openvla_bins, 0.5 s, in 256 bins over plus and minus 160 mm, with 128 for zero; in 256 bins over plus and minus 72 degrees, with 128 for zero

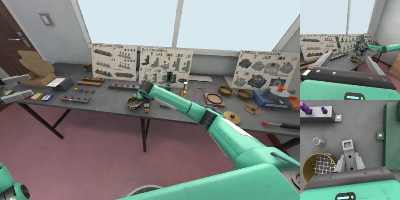R -26 9 806, -2 36 93, 100 -4 4, 31. L -483 -59 429, 76 -40 51, 64 58 -50, 110. Camera 587, 0 -71 -70

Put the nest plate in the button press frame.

162 99 81 128 133 132 0 128 128 128 128 128 128 255
